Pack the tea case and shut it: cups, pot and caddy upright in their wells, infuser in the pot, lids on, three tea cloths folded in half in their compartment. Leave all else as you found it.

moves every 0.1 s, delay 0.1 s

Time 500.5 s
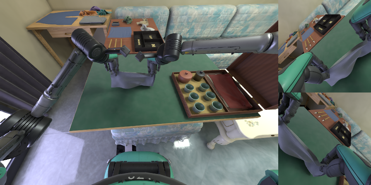C554 R514588343500600500475500597000t515537625i520551626m504549627r487547622l472549610e596519283 L468582340500600500491500400000t515462626i522449626m504447627r487453622l472451609e409577269 E500542

hold
hold
hold
hold
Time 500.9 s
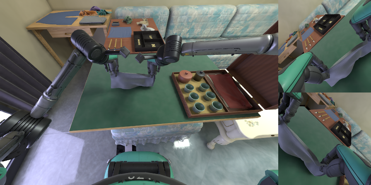C554 R514588343500600500475500597000t515537625i520551626m504549627r487547622l472549610e596519283 L468582339500600500491500400000t515462626i522449626m504447627r487453622l472451609e409577268 E500542

hold
hold
hold
hold
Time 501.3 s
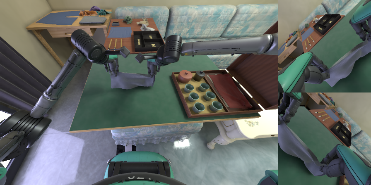C554 R514588343500600500475500597000t515537625i520551626m504549627r487547622l472549610e596519283 L468582339500600500491500400000t515462626i522449626m504447627r487453622l472451609e409577268 E500542

hold
R500500503 L500499503
R500500507 L500499507
R500499509 L499499509
R499499509 L499499509
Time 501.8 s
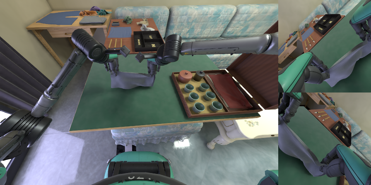C554 R514588344500600500475500597000t515537625i520551626m504549627r487547622l472549610e595519283 L468582340500600500491500400000t515462626i522449626m504447627r487453622l472451609e409577269 E500542

R499499509 L499500508
R500500508 L499500508
R500500508 L499499509
R500499509 L500499509
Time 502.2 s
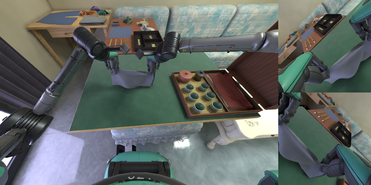C554 R513588348500600500475500597000t515537625i520551626m504549627r487547622l472549610e594519284 L468582345500600500491500400000t515462626i522449626m504447627r487453622l472451609e410576270 E500542

R500499509 L499500509
R500500509 L499500508
R499500509 L499499508
R500499508 L499499508
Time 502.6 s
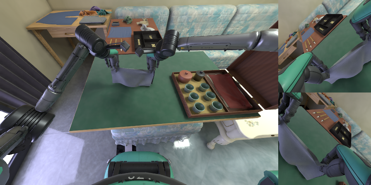C554 R513588352500600500475500597000t515537625i520551626m504549627r487547622l472549610e592520285 L467582348500600500491500400000t515462626i522449626m504447627r487453622l472451609e412575272 E500542

R500499504
hold
hold
L500500500
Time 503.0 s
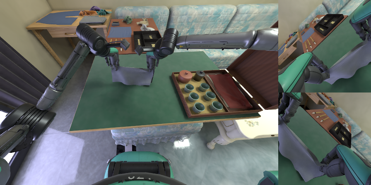C554 R513588354500600500475500597000t515537625i520551626m504549627r487547622l472549610e591520286 L467582351500600500491500400000t515462626i522449626m504447627r487453622l472451609e412574273 E500542

hold
hold
hold
hold
